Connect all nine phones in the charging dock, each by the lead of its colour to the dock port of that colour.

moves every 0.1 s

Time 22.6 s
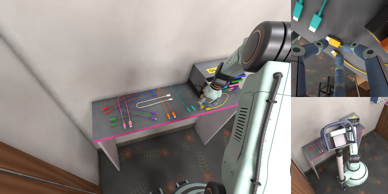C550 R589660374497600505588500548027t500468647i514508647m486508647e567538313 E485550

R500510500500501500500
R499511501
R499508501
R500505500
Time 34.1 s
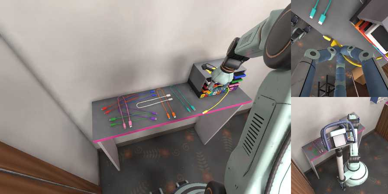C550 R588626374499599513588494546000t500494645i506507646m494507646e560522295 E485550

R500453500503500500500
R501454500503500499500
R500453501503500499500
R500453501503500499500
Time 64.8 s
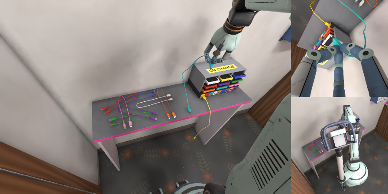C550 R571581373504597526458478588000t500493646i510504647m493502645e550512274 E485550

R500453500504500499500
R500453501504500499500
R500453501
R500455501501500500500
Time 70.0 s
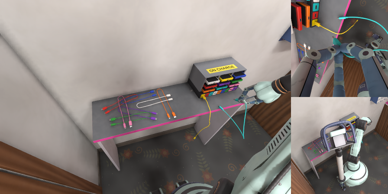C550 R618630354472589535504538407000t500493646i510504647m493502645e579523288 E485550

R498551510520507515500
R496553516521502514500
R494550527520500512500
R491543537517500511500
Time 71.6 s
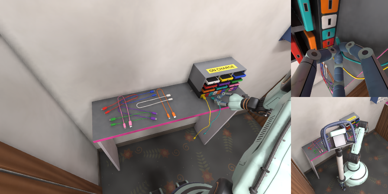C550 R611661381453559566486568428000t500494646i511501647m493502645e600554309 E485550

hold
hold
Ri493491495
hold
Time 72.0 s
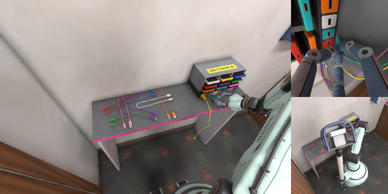C550 R611661381453559566486568428001t500494646i512499647m493502644e600554309 E485550

Ri493491495
Ri494491494
hold
hold
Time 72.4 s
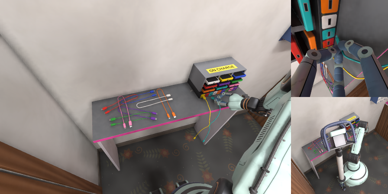C550 R611661381453559566486568428002t500494646i513497647m493502645e600554309 E485550

hold
Ri493492495
hold
Ri493491495
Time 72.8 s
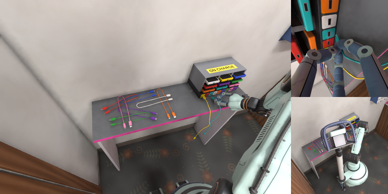C550 R611661381453559566486568428003t500494646i514495646m493502645e600554309 E485550

hold
Ri493492494
hold
Ri492494494
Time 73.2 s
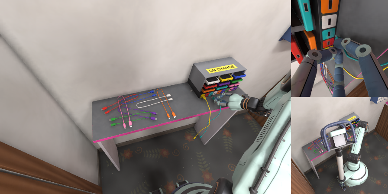C550 R611661381453559566486568428004t500495646i513488643m493503645e600554309 E485550

Ri494496496
hold
hold
hold
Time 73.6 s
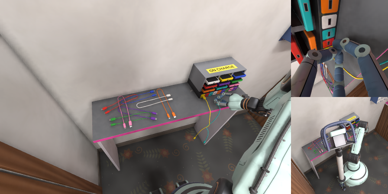C550 R611661381453559566486568428004t500495646i513487643m493503645e600554309 E485550

hold
hold
hold
hold
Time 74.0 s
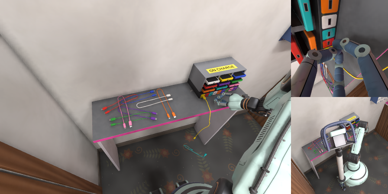C550 R611661381453559566486568428004t500495646i513487643m493503645e600554309 E485550

hold
hold
hold
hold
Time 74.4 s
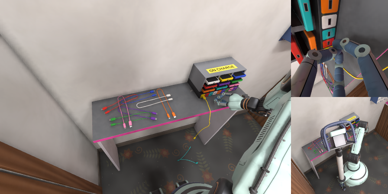C550 R611661381453559566486568428004t500495646i513487643m493503645e600554309 E485550

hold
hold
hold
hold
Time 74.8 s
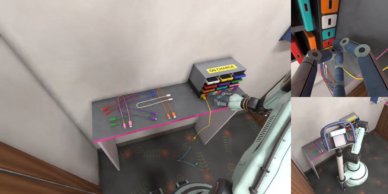C550 R611661381453559566486568428004t500495646i513487643m493503645e600554309 E485550

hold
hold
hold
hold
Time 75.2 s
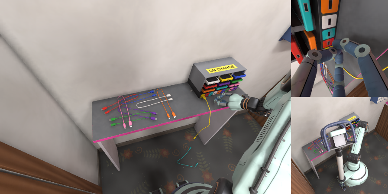C550 R611661381453559566486568428004t500495646i513487643m493503645e600554309 E485550

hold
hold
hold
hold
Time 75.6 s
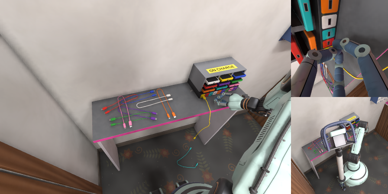C550 R611661381453559566486568428004t500495646i513487643m493503645e600554309 E485550

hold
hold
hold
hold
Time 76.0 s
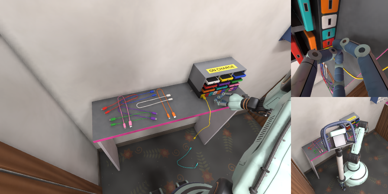C550 R611661381453559566486568428004t500495646i513487643m493503645e600554309 E485550

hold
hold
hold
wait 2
R500498499
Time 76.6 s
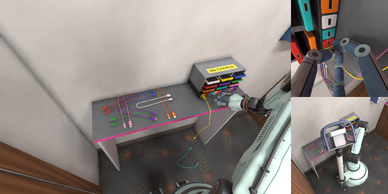C550 R611661381453559566486568428004t500495646i513487643m493503645e600554309 E485550

R502492492
R504486484501499499500
R504483480503493493500
R501483481506486485500
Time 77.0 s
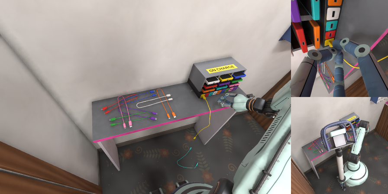C550 R612655375453560565496572430004t500495646i513487643m493503645e600549305 E485550

R497486484508481481500
R494490488508478479500
R492492490508476479500
R490494491508475480500
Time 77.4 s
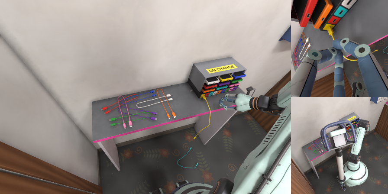C550 R609651369453567557541574446005t500495646i513487643m493503645e596542301 E485550

R490495492508475481500
R490495493509474481500
R490496493509474482500
R491496494509474482500
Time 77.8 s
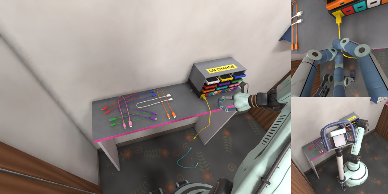C550 R605649365453574549576562479005t500495646i513487643m493503645e591537300 E485550

R491496494509473483500
R491496494508473483500
R491496494508473484500
R491496494508472485500
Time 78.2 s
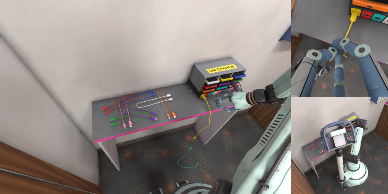C550 R601647362455580539589540521005t500495646i513487643m493503645e587534299 E485550

R491497494508472485500
R492496495509472486500
R491496495508472486500
R491497494508471486500
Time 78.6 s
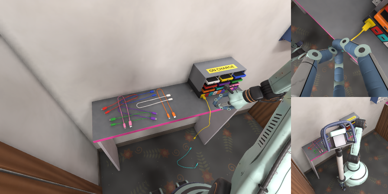C550 R597646360458585531578515561005t500495646i513487643m493503645e582531298 E485550

R492497494508470487500
R492497495507471488500
R492496495507471488500
R491496495507470489500
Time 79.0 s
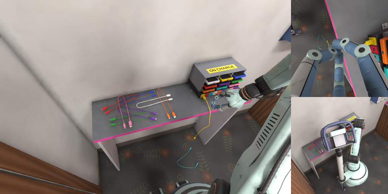C550 R594645357463590523544495590005t500496646i513487643m493503645e577528297 E485550

R491497495507470489500
R492497494506469490500
R492497494506469490500
R492497495506469490500
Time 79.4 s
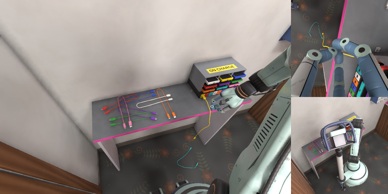C550 R590644354469594516497482598005t500496646i513486643m493503645e572525295 E485550

R491497495505469491500
R491496495505469491500
R491496494505469492500
R491497493505468492500
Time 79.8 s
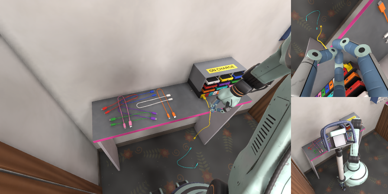C550 R587642351475596510449478583005t500496646i513486643m493503645e568523293 E485550

R492497494504468493500
R492497495504469493500
R491497494504469493500
R490496493503468493500
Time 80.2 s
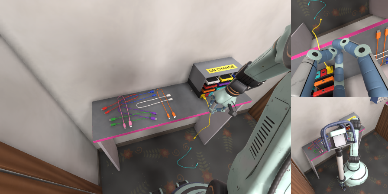C550 R583641349482598506414482548005t500496646i513486643m493503645e563520291 E485550

R490496494503467494500
R491497494502468494500
R491496493502468494500
R490496492502468495500
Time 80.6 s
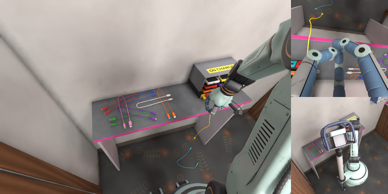C550 R579639345490599503401490500005t500496646i513486642m493503645e559518288 E485550

R489496492502468495500
R489496493501468495500
R488496492501467495500
R488497492501468496500
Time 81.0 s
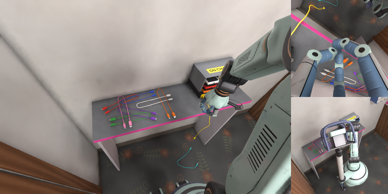C550 R574638342497600502412498453005t500496646i512486642m493503645e554516283 E485550

R489501492500472496500
R491505493499479497500
R494504496499488499500
hold
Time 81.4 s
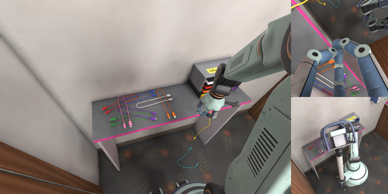C550 R571639340500600500427500431005t500496646i512486642m493503645e552515282 E485550

hold
hold
Rt500491499i503516504m494505502
hold
Rt500491499i502516504
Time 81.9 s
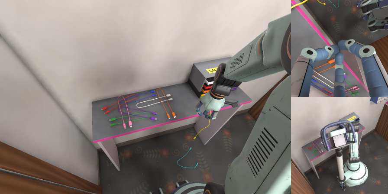C550 R571639340500600500427500432010t500489645i514500646m488506646e552515282 E485550

Rt500486501i499511501
Rt500485502
Rt500484502
hold
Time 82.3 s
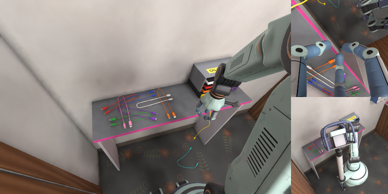C550 R571639340500600500427500432024t500471646i513508646m487508647e552515282 E485550

hold
hold
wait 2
B499498501
B498494502
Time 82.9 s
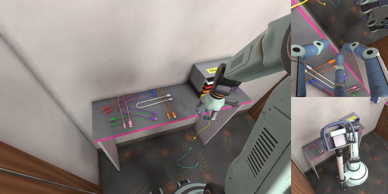C550 R571639340500600500427500432026t500468647i513508646m487508647e553515282 E485550

B496489503
B494485504
B493481505
R501500499 B492477506
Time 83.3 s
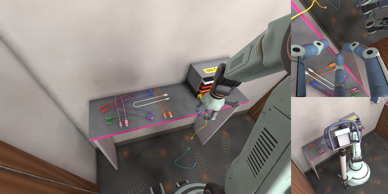C550 R571639340500600500427500432026t500468647i513508646m487508647e551515282 E485550

B491474507
B489471508
B488468509
B488466510
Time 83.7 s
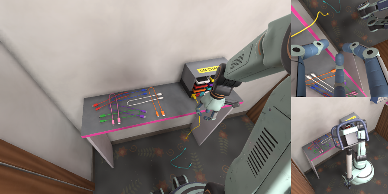C550 R571639340500600500427500432026t500468647i513508646m487508647e551515282 E485550

B488464510
B487463511
B486462511
B486463511
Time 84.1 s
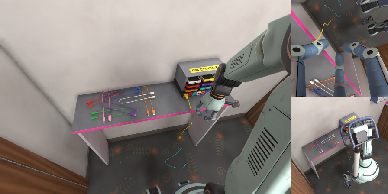C550 R571639340500600500427500432026t500468647i513508646m487508647e550515282 E485550

B487463510
B487463510
B487465510
B488467509
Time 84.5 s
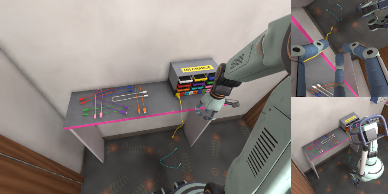C550 R571639340500600500427500432026t500468647i513508646m487508647e550515282 E485550

B489470509
B490472508
B491476507
B493479506
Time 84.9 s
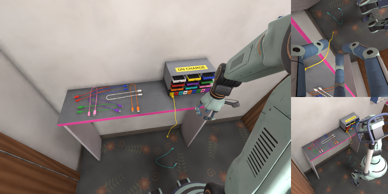C550 R571639340500600500427500432026t500468647i513508646m487508647e551515282 E485550

B494483505
B495487503
B497491502
B498495501
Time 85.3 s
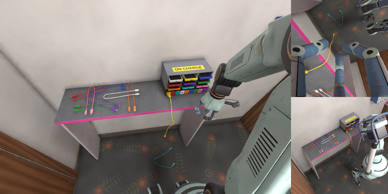C550 R571639340500600500427500432026t500468647i513508646m487508647e552515282 E485550

hold
hold
hold
hold
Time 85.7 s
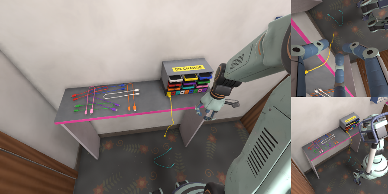C550 R571639340500600500427500432026t500468647i513508646m487508647e552515282 E485550

hold
R500502500
R500505499e500505500
R500510499e499511498
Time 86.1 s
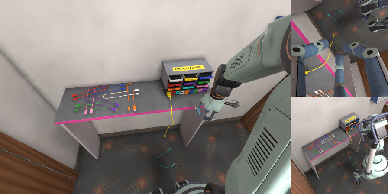C550 R571640339500600500427500432026t500468647i513508646m487508647e553514281 E485550

R501514498e499517497
R500517499500500500500e498521497
R500520500e499523498
R500524501e500523501
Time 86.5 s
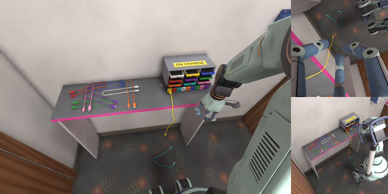C550 R571639339500600500427500432026t500468647i513508646m487508647e552514281 E485550

R500524501e500522503
R500521501e500521501
R500519501e499520499
R500519500e499520500
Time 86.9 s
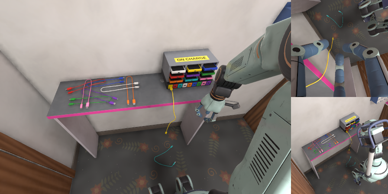C550 R571640338500600500427500432026t500468647i513508646m487508647e552515281 E485550

R500520500e499520501
R500519501e499519500
R499520501e499520501
R499520500e499520501
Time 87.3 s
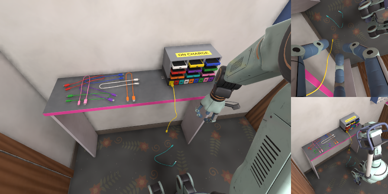C550 R571641338500600500427500432026t500468647i513508646m487508647e552515281 E485550

R500522500e499520502
R500520500e499520502
R500520500e498520501
R500519500e498520500
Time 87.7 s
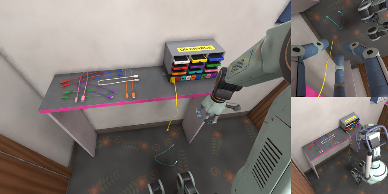C550 R572641336500600500427500432026t500468647i513508646m487508647e552515279 E485550

R500520500e498521501
R500522501e498521502
R500520501e497521501
R500519500e497521500
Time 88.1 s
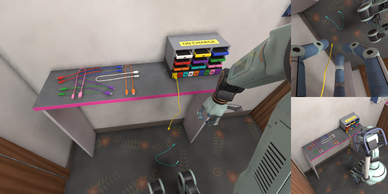C550 R573640334500600500427500432026t500468647i513508646m487508647e551515277 E485550

R500519500e497521500
R500521501e497521502
R500520501e497520501
R500520500e497520501
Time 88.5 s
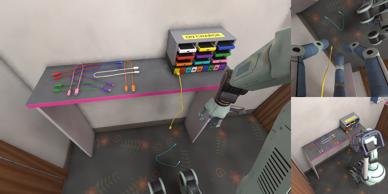C550 R573639331500600500427500432026t500468647i513508646m487508647e551514275 E485550

R500519499e496520500
R500519500e497519500
R500518500e497519501
R500515500e497517499
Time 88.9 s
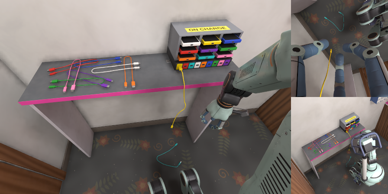C550 R574638328500600500427500432026t500468647i513508646m487508647e550513272 E485550

R500512499e498513498
R500509499e499508500
hold
hold
hold
